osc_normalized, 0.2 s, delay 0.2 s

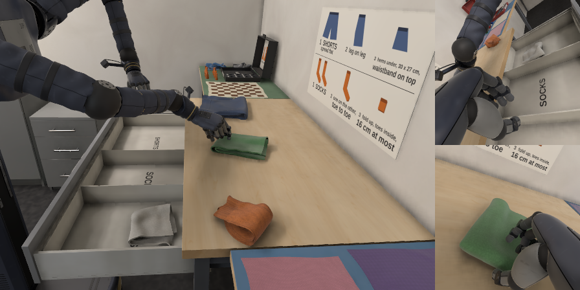R 691 80 176, 36 18 -91, 88 -38 28, 31, tips 15 15 124, 15 79 125, 6 44 75, -10 41 66, -21 39 59. L 373 249 245, 10 -24 -97, -37 89 -26, 25, tips 15 -26 125, 21 -67 126, 4 -67 126, -13 -67 122, -27 -70 109. Base. Camera 567 -874 624, 11 89 -45, 99 -10 4

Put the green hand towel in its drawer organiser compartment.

[0.001, 0.000, -0.022, -0.013, -0.014, 0.000, 0.35, 0.000, 0.000, 0.000, 0.000, 0.000, 0.000, 0.000, 0.000, 0.000, 0.000, 0.000, 0.000, 0.000, 0.000, 0.000, 0.000, 0.000, 0.000, 0.000, 0.000, 0.000, 0.47, 0.000, 0.000, 0.000, 0.000, 0.000, 0.000, 0.000, 0.000, 0.000, 0.000, 0.000, 0.000, 0.000, 0.000, 0.000, 0.000, 0.000, 0.000]
